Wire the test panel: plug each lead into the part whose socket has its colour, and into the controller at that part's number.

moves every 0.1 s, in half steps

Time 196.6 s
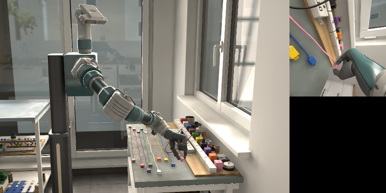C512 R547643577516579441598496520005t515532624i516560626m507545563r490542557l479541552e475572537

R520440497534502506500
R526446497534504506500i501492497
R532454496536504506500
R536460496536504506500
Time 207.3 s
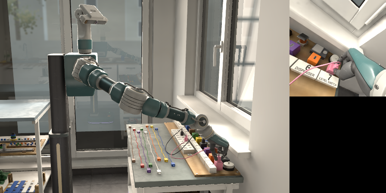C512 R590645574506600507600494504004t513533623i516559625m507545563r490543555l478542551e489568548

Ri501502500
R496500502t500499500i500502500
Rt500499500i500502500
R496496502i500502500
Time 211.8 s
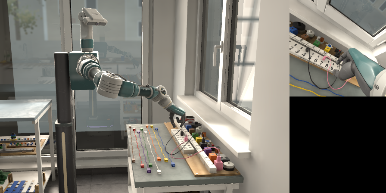C512 R548625640505599515600494504011t515528625i515565626m506543574r490540566l479539559e463559577

R471508596520498501500
R471510596520498503500e525522519
R471512596522498503500e525524521
R471512596522498503500e525530525
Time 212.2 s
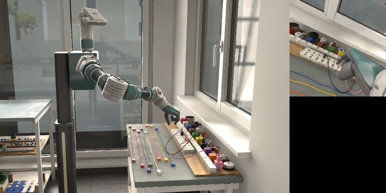C512 R542627661503595530600495505011t515528625i515565626m506543574r490540566l479539559e468564581

R471514596522498503500e523534525
R471516596524498501500
R471518596524498501500
R471520594522498503500
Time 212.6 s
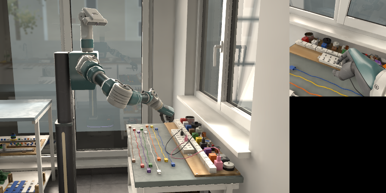C512 R536631682501589546600496506011t515528625i515565626m506543574r490540566l479539559e473573588

R471522594522498503500
R473526594522500501500e514556543
R471530592520500501500
R473536590518498501500
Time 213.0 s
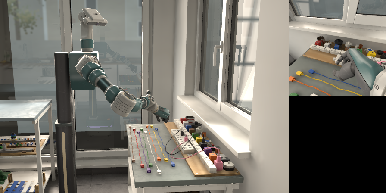C512 R531636703499581559600497506011t515528625i515565626m506543574r490540566l479539559e476585598

R475542588516498501500
R478552577512500501500
R479558563508500500500
R486556539e488540537
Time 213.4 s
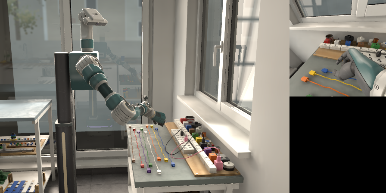C512 R526647719498575566600497507011t515528625i515565626m506543574r490540566l479539559e475600610

R493546518
R496526506
hold
hold
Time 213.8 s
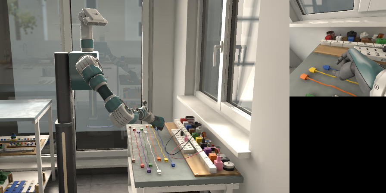C512 R525654721498575566600497506011t515528625i515565626m506543574r490540566l479539559e473603613

hold
R498500502
R500502502i501500500
hold
Ri500500499
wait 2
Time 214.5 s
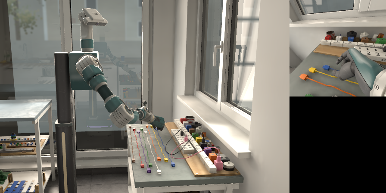C512 R525654721498575566600497506011t515528625i516565625m506543574r490540566l479539559e473603613

hold
R497502520
R494506538500502500500
R492516544
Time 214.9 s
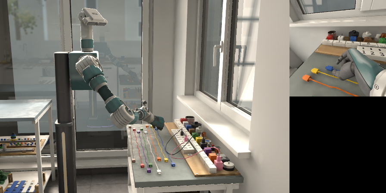C512 R525655725498575566600497506011t515528625i516565625m506543574r490540566l479539559e473605616

R494526540500502500500
R495530524
R497526510
R496516500
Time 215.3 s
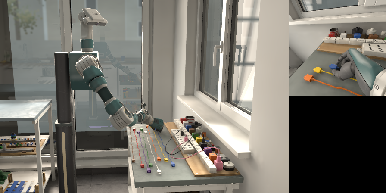C512 R524660730499575567600497505010t517529624i516565625m506543574r490540566l479539559e472609622

hold
Rt497504500i500497501
hold
Ri500496500
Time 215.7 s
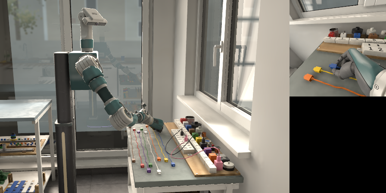C512 R524661730499575567600497505006t518532625i516563626m506543574r490540566l479539559e472610622

Rt497505500i500494500
Rt497505500i500493500
Rt497503499i500496499
Rt498508497i501492497m500500498r500501499l500500499
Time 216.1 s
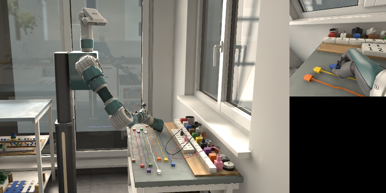C512 R524660730499575567600497505005t518532625i516561626m506543574r490540566l479539559e472610622

Rt498513495i502488495m501500497r500500497l500500497
Rt498514495i502488495
Rt498514496i502487496m500500497r500500497l501500497
Ri502486496m500500497r500500497l501501498
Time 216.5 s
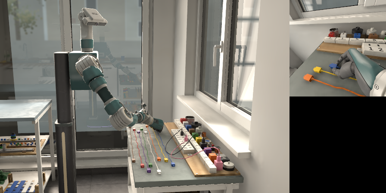C512 R524661730499575567600497505003t518534624i516560626m506543571r490540562l479539556e472610622

Rm500500497l501501498
Rm500500497r500500497l500500498
R496494500t498516495i502485494m500500497l500500498e508490498
R498470500i503484494m500500497r500501497l500500498e516482491
R502440502494500498500t499514495i502486495m500500497l500501498e530472490
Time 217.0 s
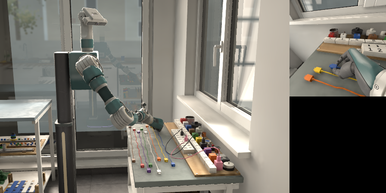C512 R524658730499575566600497505003t516533625i516560626m507544566r491540559l479540553e473608622

R506422502482500499500t500510497i501491497m500500497e548460497
R510418503472500498500t501509497i501492497m500501498r499501499l500501499e561450511
R514424503466500498500t501511497i501490497l500501499e563446523
R522432501464500498500t502512496i502488496m500501499r499501499e562444531
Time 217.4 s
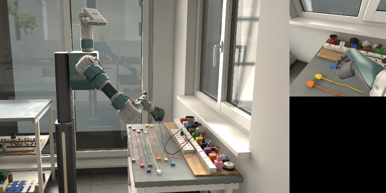C512 R527642730500585552600497505004t516533624i515561626m507544563r490541557l479541551e484599624

R530442498464500498500t501514496i502486496r500501499
R536452496464500496500t501512496i502488496r500502499
R542460496462500496500t500508498i501492498
R546468493462500496500m500500501l500500501
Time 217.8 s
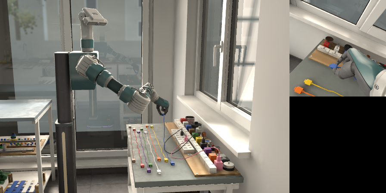C512 R535632728502596528600496506004t517533624i515561626m507545563r490543556l478542551e495588632

R548474493464500498500t501508498r500500501
R550482493464500498500e533454546
R552486493464500496500e529454550
R552490493464500496500
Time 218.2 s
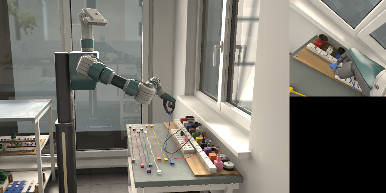C512 R546628726503600502600497507004t517533625i515561626m507545564r490543557l478542552e502578642

R552492491464500496500
R554496491464500496500t501509497i502490497
R558500491464500496500t500508498i501492498
R562506491464500496500t500509497i501490497
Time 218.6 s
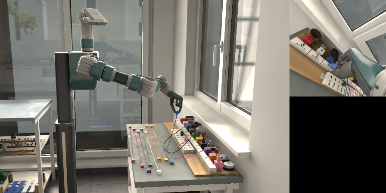C512 R559627722505597475600497508004t518534624i516561626m507545564r490543557l478542552e505572654

R563512488464500496500t500511497i501488496m500500499r500500499
R563524486470500496500t500512496i502487495l500500499
R561542487480500497500t501514496i503485495
R545552489488500499500t501516495i503484495
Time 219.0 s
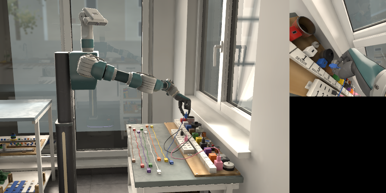C512 R571631719506590456600498509004t518534624i515560626m507545563r490543556l478542551e503571668

R524554493i503484494
R506540498
R498518498t501514496i502486495
R496504500t500509497i500491497
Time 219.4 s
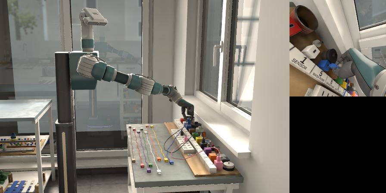C512 R576641717506588453600498509004t518534625i516560626m507545563r490543556l478542551e501574673

Rt500508498i500492498
Rm500500501l501500501
Rt500508498r500500501
hold
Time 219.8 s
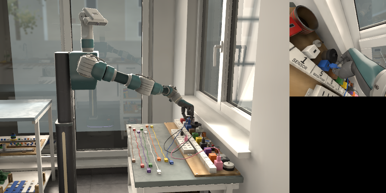C512 R576641717506588453600498509004t518533625i515561626m507545563r490543557l478542551e501574673

R498500502496500498500
R498504506486500499500
R497508510478500499500
R496508508476500501500
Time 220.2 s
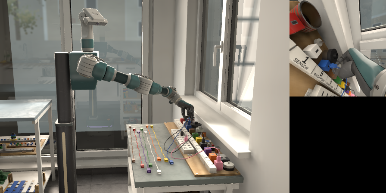C512 R576642718506583445600498509004t518533625i515561626m507545564r490543557l478542552e498575680

R494508506482500501500
Rt500507498i501492498m500500501r500499501l500499501
R496504498t500508497i501491497
Rt500507498i501492498
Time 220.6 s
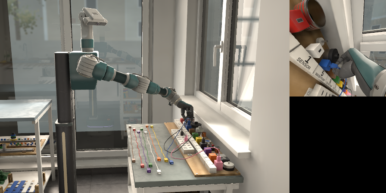C512 R575643718506579439600500509004t517533624i515561626m507545564r490542558l478541552e495575687

Ri501491497
Ri501493498
Rt501507498
R496500500502498500500t502509498i501493498
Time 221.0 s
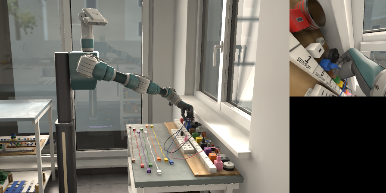C512 R575643718506579439600500509005t517533625i515560626m507545564r490542558l478541553e495575687

R498502500514498501500i501492498r500501499
R498504500528500502500t502510497i501491497l501501499e527496442
R498504498536502504500t502511496i502489496m500500499
R496500498538500504500t501513496i502487496r499500499l500501499
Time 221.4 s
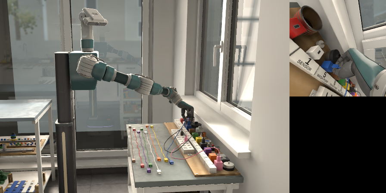C512 R576644719505590456600499509004t518533624i515560625m507545564r490543557l479542552e500575677

R496500498538500504500t501514495i502486495
R498500498536500504500t502516495i503484495
R498500498536500504500t502517494i503482493r500501499
R496500498536500504500m500500499
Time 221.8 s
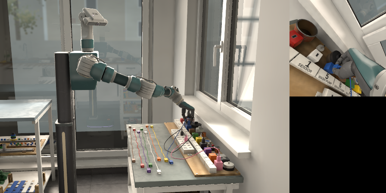C512 R576644719503598481600499509003t518534624i515560626m507545563r490543556l478542551e502577662

R496502498536500504500
R498502498534500502500t499517494
R498500498520500501500e498504470
R496500500
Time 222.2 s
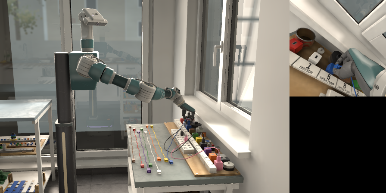C512 R576644719501600500600499508004t516534624i516560625m507545563r490543556l478542551e502579651

hold
hold
hold
hold
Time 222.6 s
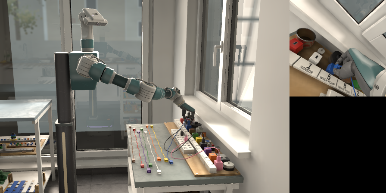C512 R576644719501600500600499508004t515534624i516560625m507545563r490543556l478542551e502579651

hold
hold
R498504502502506500500t502520493i503480492
R498506500502512500500
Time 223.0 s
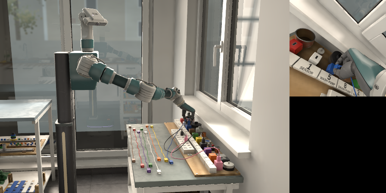C512 R576644719501600501600498506003t514534624i515560625m507545563r490543556l478542551e502579651

R498506500500514500500i504480492
R498508500498510500500
R498508500500500500500
R496508500500494500500
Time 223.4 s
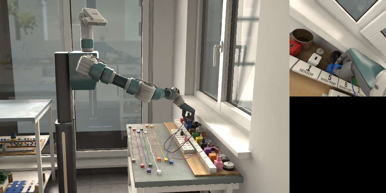C512 R576645719502600501600498502003t514534624i518560625m507545563r490543556l478542551e502580653

R498510498500504500500
R498510500500516500500
R498510500498510500500
R498512500498498500500
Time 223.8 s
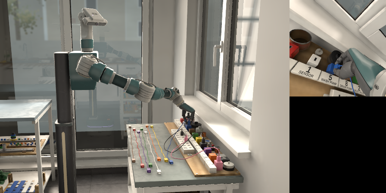C512 R576645719502600500600498496003t514534624i518559625m507545563r490543556l478542551e502580654

R498512498500494500500
R498512498500496500500
hold
R498512498
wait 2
